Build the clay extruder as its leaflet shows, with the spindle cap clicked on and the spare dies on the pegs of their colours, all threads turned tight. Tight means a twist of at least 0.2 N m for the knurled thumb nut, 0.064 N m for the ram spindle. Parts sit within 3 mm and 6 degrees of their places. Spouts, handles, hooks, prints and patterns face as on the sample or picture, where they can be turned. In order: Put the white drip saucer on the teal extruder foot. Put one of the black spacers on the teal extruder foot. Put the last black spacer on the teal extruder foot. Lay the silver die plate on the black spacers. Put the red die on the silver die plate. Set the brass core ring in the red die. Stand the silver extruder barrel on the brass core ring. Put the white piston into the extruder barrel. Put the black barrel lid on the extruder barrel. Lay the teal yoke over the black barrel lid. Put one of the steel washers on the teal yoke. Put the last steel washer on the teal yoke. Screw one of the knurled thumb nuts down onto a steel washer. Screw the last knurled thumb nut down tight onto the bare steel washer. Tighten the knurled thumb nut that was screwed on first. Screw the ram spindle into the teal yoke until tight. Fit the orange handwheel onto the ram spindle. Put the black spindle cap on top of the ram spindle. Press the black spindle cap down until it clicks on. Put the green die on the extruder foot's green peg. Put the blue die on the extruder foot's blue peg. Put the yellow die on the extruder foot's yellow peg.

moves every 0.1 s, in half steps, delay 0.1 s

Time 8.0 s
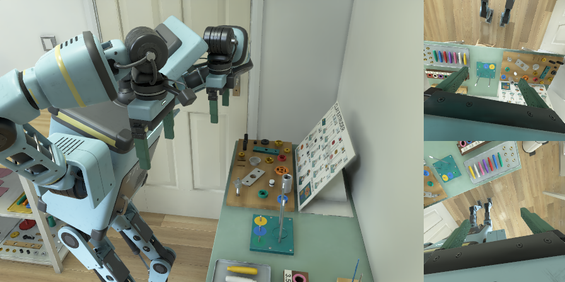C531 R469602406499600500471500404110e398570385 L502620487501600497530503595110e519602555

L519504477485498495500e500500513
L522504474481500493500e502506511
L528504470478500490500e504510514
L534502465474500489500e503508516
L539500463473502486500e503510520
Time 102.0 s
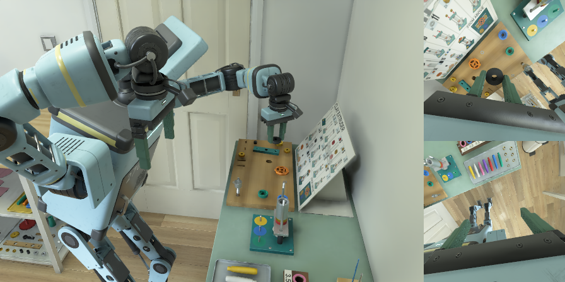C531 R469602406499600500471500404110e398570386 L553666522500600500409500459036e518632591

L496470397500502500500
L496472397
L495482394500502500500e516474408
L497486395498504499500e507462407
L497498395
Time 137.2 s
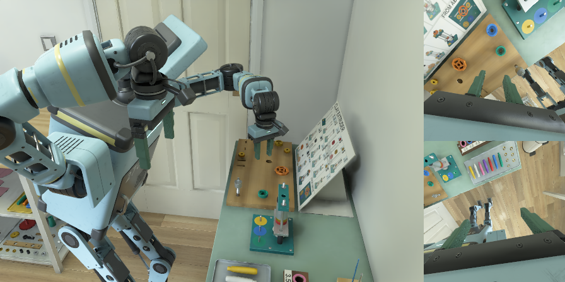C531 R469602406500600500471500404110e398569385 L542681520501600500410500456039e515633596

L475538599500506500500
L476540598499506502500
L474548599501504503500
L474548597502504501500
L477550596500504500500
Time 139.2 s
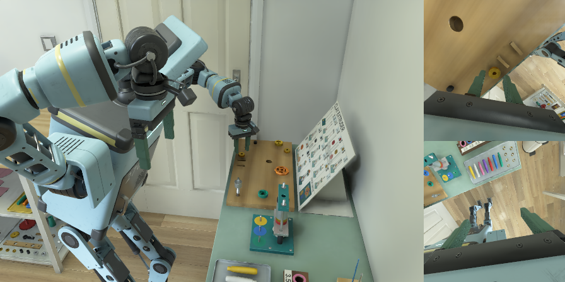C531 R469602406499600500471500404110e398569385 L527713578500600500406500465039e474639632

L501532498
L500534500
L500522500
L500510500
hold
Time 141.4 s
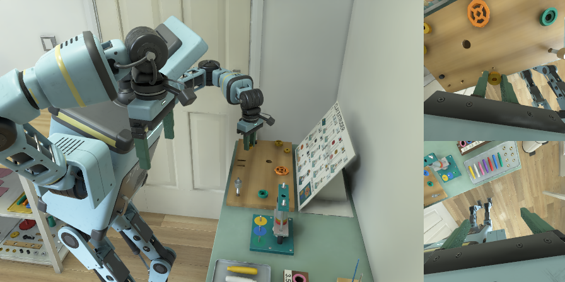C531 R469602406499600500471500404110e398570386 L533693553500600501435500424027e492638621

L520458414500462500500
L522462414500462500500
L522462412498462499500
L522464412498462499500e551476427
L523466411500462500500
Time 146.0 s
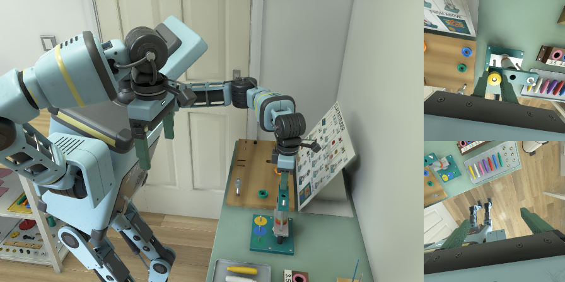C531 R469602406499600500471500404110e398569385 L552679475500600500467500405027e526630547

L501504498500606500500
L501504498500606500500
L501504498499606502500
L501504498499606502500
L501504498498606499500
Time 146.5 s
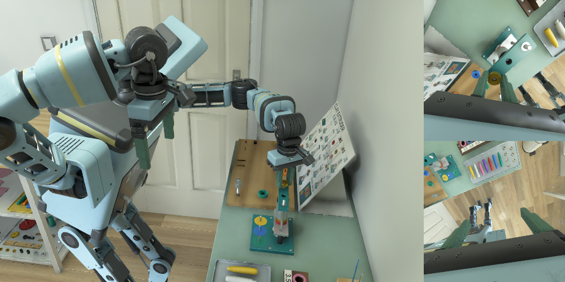C531 R469602406499600500471500404110e398569385 L552679475500600500404500473027e526631547

L501504498498606499500
L501504498499606502500
L501504498500606500500
L501504498500606500500
L501504498500606500500
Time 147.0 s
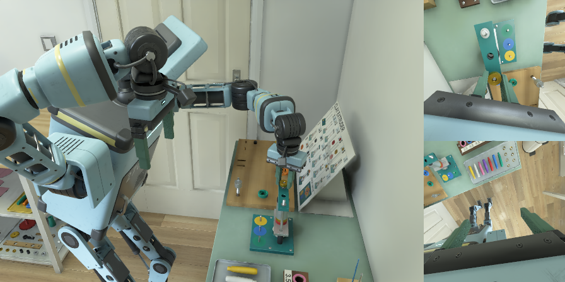C531 R469602406499600500471500404110e398569385 L552679475500600500423500563027e526632547

L500504500500606500500
L500504500499606502500
L498504499499606502500
L498504499500606500500
L500504500500606500500
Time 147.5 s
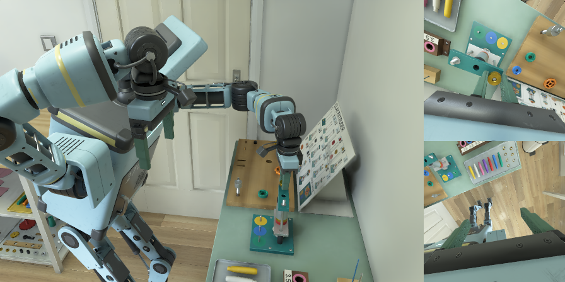C531 R469602406499600500471500404110e398569385 L552679475500600500508500600027e526633547

L500504500500606500500
L500504500500606500500
L500504500499600502500
L500504500499564502500
hold
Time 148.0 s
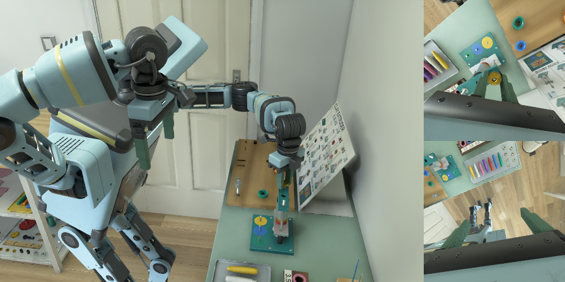C531 R469602406499600500471500404110e398569385 L552679475500600500584500555027e526633547

hold
hold
L500504500500500500510
L500504500500500500506
hold
hold
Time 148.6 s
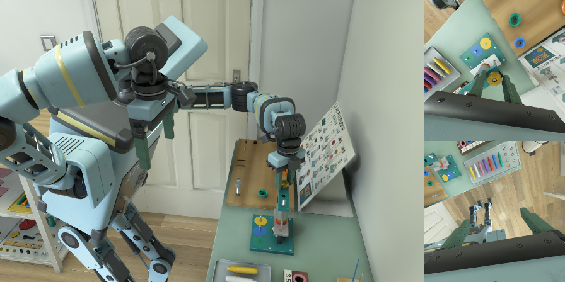C531 R469602406499600500471500404110e398569385 L552680475500600500586500551033e526633547

L500500500500476500500
L500500500500432500500e499492502
L500500500500400500500
L500500500500390500500
L498502499500390500500
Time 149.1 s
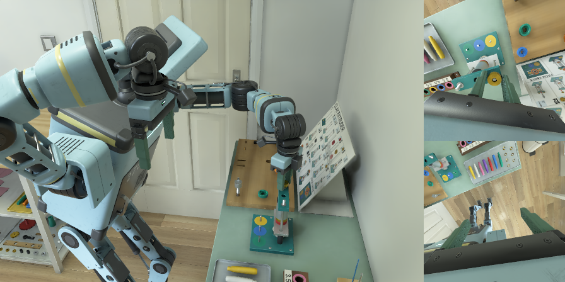C531 R469602406499600500471500404110e398569385 L552680475500600500557500582033e526632547

L500500500500388500500
L500500500500388500500
L500500500500388500500
L500500500500388500500
L500500500500388500500
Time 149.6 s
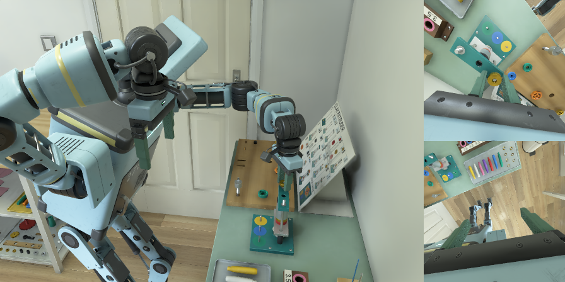C531 R469602406499600500471500404110e398569385 L552680475500600500459500591033e526632547

L500500500500388500500e499492502
L500500500500388500500
L500500500500390500500
L500500500500390500500
L500500500500388500500
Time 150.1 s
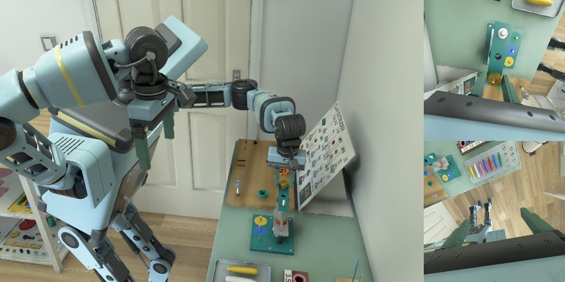C531 R469602406499600500471500404110e398569385 L552680475500600500401500512033e526631547

L500500500500388500500
L500500500500388500500
L500500500500388500500
L500500500500388500500
L502500501502388501500e499490497
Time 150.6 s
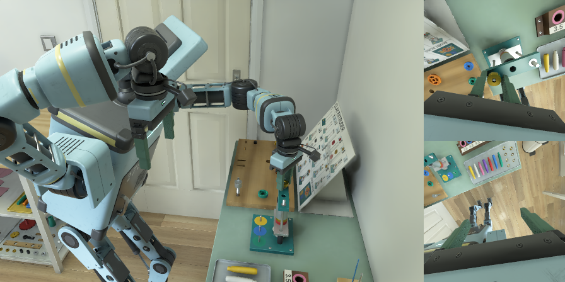C531 R469602406499600500471500404110e398569385 L552680475500600500439499421033e526631547

L502500501502388501500
L500500500500388500500
L498500499500390500500
L500500500500390500500
L500500500500412500500
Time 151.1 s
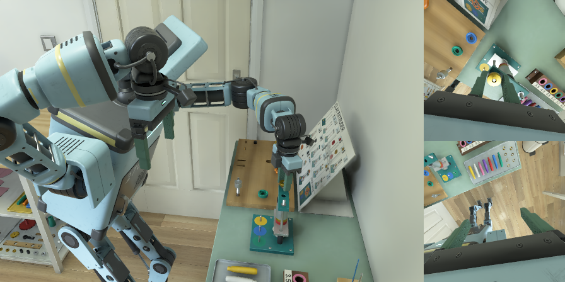C531 R469602406499600500471500404110e398569385 L552680475499600500536500407033e526630547

L500500500500456500500
hold
hold
L500500500500500500467
hold
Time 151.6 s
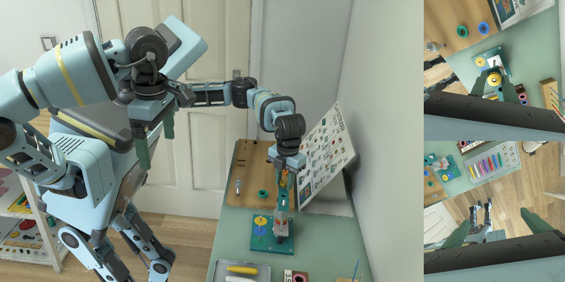C531 R469602406499600500471500404110e398569385 L552680475500600500570500428033e526630547

hold
hold
L500500500500526500500
L500500500500570500500
L500500500500600500500
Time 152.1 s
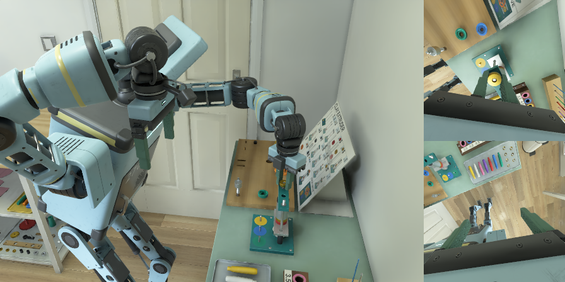C531 R469602406499600500471500404110e398569385 L552680475499600500559500419026e526630547

L500500500500610500500
L501500498500612500500
L501500498500612500500
L501500498498612499500
L500500500498612499500
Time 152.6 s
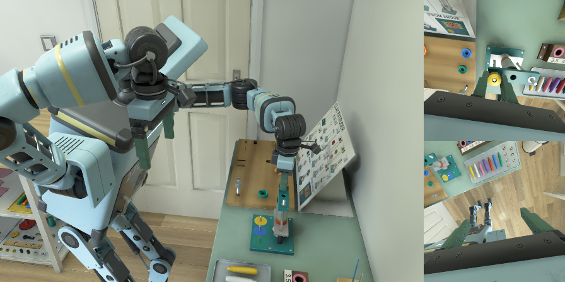C531 R469602406499600500471500404110e398569385 L552680475499600500463500407026e526631547

L500500500500612500500
L501500498500612500500
L501500498498612499500
L501500498497612501500
L501500498499612502500
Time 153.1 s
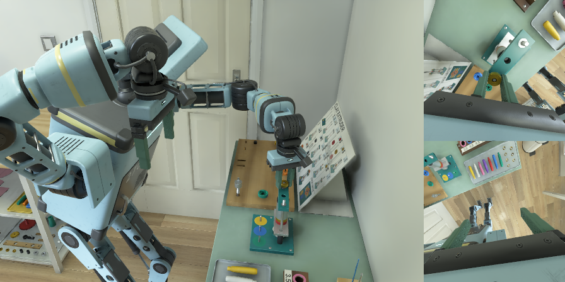C531 R469602406499600500471500404110e398569385 L552680475500600500401500484026e526632547

L501500498500612500500
L501500498500612500500e500496500
L500500500500612500500
L501500498500612500500
L501500498499612502500
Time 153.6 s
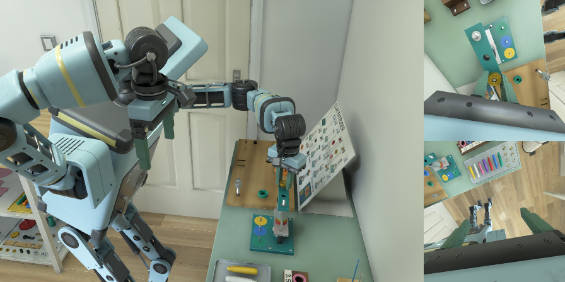C531 R469602406499600500471500404110e398570385 L552680475500600500428500570026e526632547

L501500498497612501500
L501500498498612499500
L500500500500612500500
L500500500500612500500
L501500498498612499500
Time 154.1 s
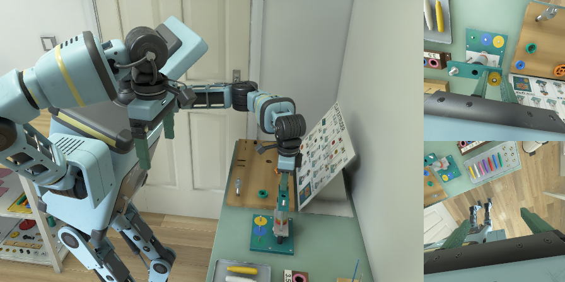C531 R469602406499600500471500404110e398570385 L552680475499600500533500594026e526633547

L501500498498612499500
L501500498500586500500
L500500500500544500500
hold
hold
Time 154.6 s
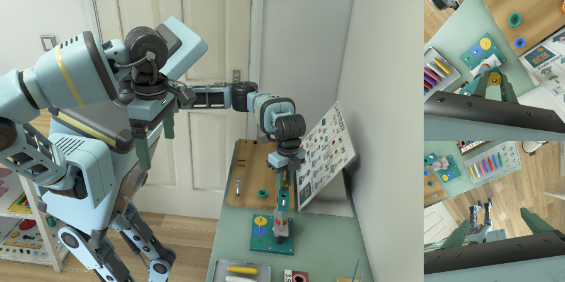C531 R469602406499600500471500404110e398570385 L552680475500600500587500550026e526633547

hold
L501500498500498500510
L501500498500498500507
hold
L500500500
L499500502500476500500
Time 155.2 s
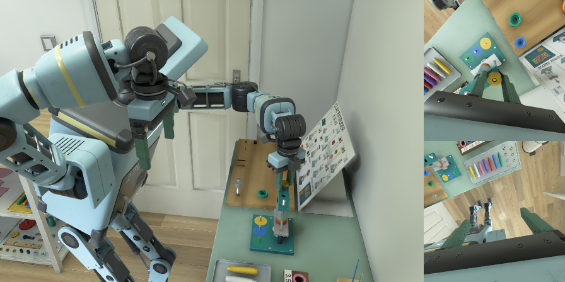C531 R469602406499600500471500404110e398570385 L552680475500600500586500551033e526633547

L499500502500432500500
L500500500500400500500e499492502
L500500500500390500500
L500500500500388500500
L500500500500388500500
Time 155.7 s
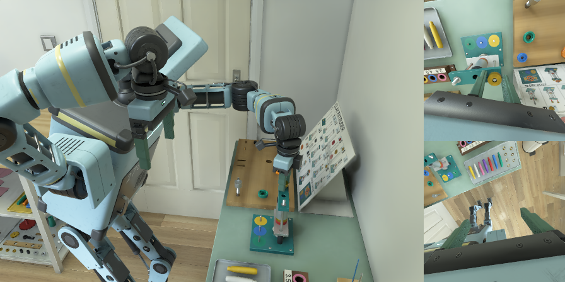C531 R469602406499600500471500404110e398570385 L552680475500600500540500592033e526632547

L500500500500388500500
L500500500500388500500
L500500500500388500500
L500500500500388500500
L500500500500388500500
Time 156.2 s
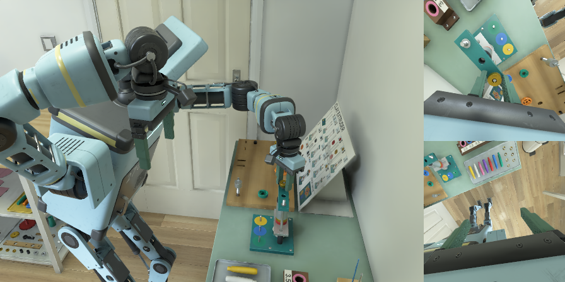C531 R469602406499600500471500404110e398570385 L552680475500600500441500581033e526632547

L500500500500388500500
L500500500500388500500
L500500500500388500500e499492502
L500500500500388500500
L500498500500388500500
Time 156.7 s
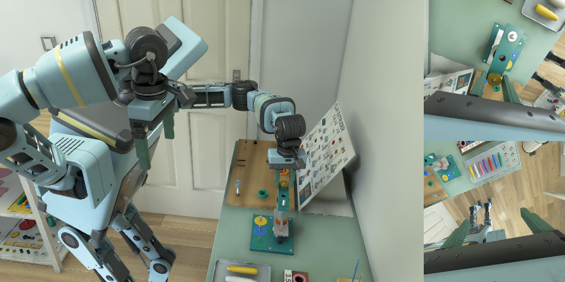C531 R469602406499600500471500404110e398570385 L552680475499600500400499491033e526632547

L500502500500388500500
L500500500500388500500
L500500500502388501500
L500500500502388501500
L500500500500388500500
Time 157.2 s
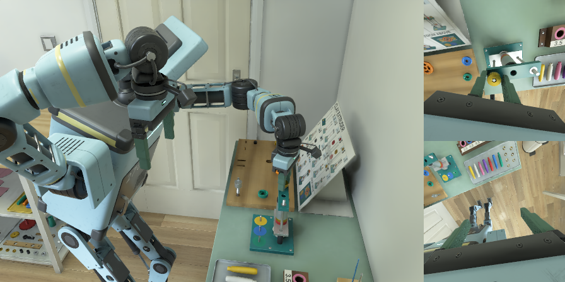C531 R469602406499600500471500404110e398570385 L552680475500600500457500410033e526631547

L500500500500388500500
L499500502500388500500e499490502
L500500500500388500500
L500498500500414500500
L500502500500458500500
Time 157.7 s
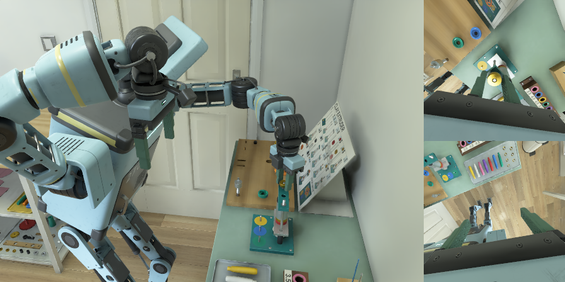C531 R469602406499600500471500404110e398570386 L552680475500600500555500417033e526630547

L500500500500488500500
hold
L500500500500500500467
hold
L500500500
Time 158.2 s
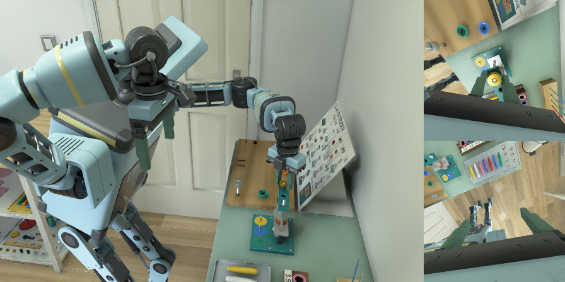C531 R469602406499600500471500404110e398570385 L552680475500600500570500429028e526630547

hold
L500500500500526500500
L500500500500570500500
L500500500500600500500
L500500500500610500500
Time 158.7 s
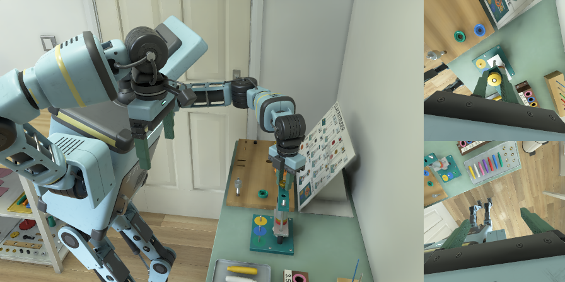C531 R469602406499600500471500404110e398570385 L552680475500600500552500414027e526630547

L500500500500612500500
L500500500500612500500
L500500500500612500500
L500500500500612500500
L500500500500612500500
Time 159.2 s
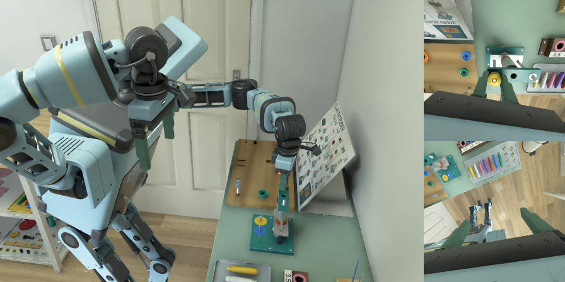C531 R469602406499600500471500404110e398570385 L552680475499600500454500411027e526631547

L500500500498612499500
L500500500498612499500
L500500500500612500500
L500500500500612500500
L500500500500612500500
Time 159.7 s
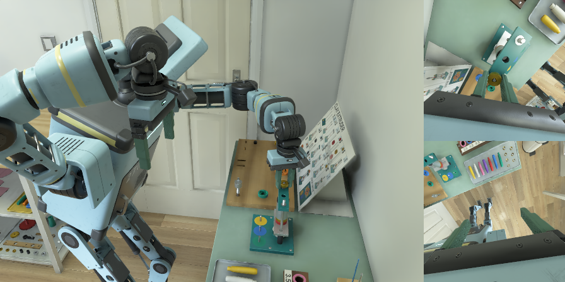C531 R469602406499600500471500404110e398570385 L552680475500600500400500494027e526632547

L500500500500612500500
L500500500500612500500
L500500500500612500500
L500500500500612500500e500494500
L500500500500612500500
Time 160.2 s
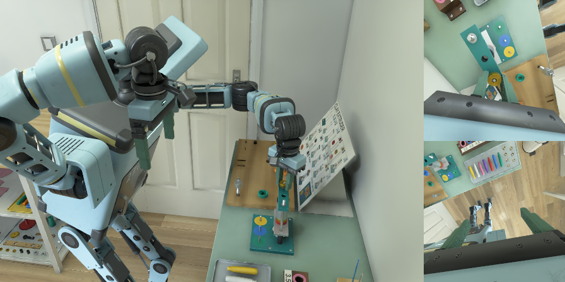C531 R469602406499600500471500404110e398570385 L552680475500600500444500583027e526633547

L500500500500612500500
L500500500500612500500
L500500500499612502500
L500500500499612502500
L500500500500612500500
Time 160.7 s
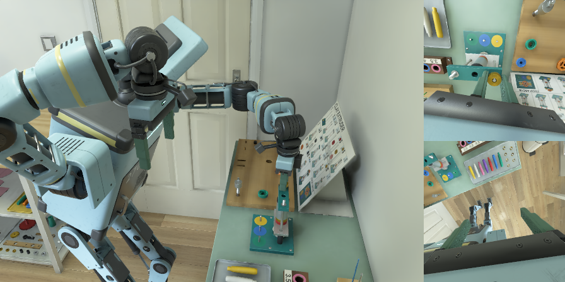C531 R469602406499600500471500404110e398570385 L552680475500600500542500591027e526633547

L500500500498588499500
L500500500498544499500
hold
hold
L500500500500500500510
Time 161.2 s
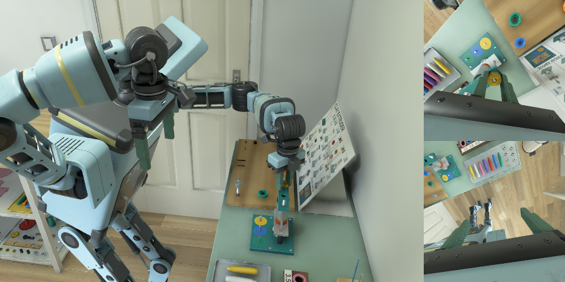C531 R469602406499600500471500404110e398570385 L552680475500600500586500550027e526633547

L500500500500500500506
hold
hold
L500500500500492500500
L500500500500454500500
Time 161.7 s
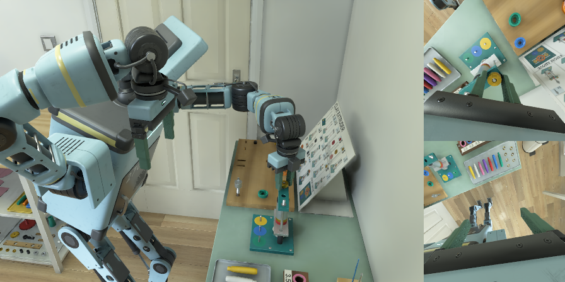C531 R469602406499600500471500404110e398570385 L552680475500600500586500550033e526633547

L500500500500412500500
L500500500500392500500
L500500500499388502500
L500500500499388502500e500494500
L500500500500388500500
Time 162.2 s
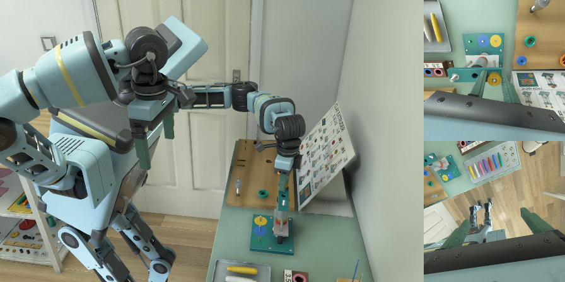C531 R469602406499600500471500404110e398570385 L552680475500600500530500596033e526633547

L500500500500388500500
L500500500500388500500
L500500500500388500500
L500500500502388501500
L500500500500388500500
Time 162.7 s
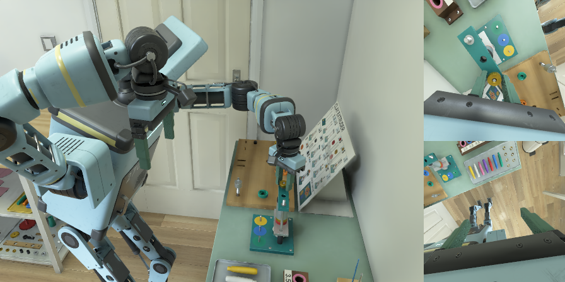C531 R469602406499600500471500404110e398570385 L552680475500600500433500574033e526632547

L501500498500390500500
L500500500500390500500
L500500500500388500500e500492500
L500500500500388500500
L500498500500388500500
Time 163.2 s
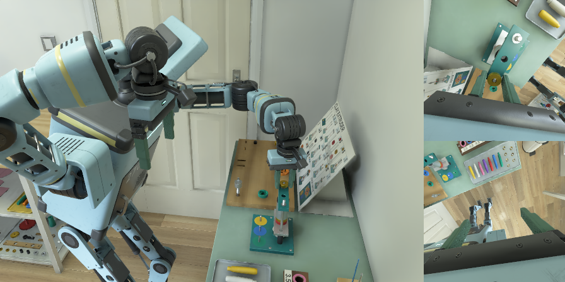C531 R469602406499600500471500404110e398570385 L552681475500600500402499481033e526632547

L500500500502388501500
L500500500502388501500
L500500500500388500500
L500500500500388500500
L500500500500388500500
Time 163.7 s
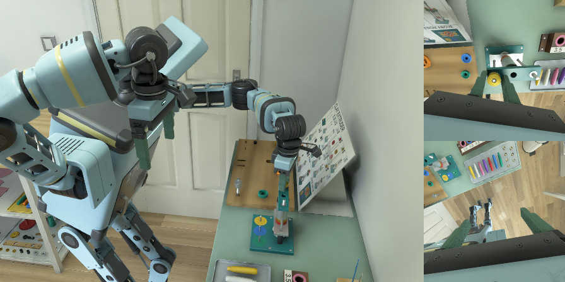C531 R469602406499600500471500404110e398570385 L552680475499600500466500406033e526631547

L500500500500388500500
L500500500500388500500e499490502
L500500500502396501500
L500500500500434500500
L500500500500476500500
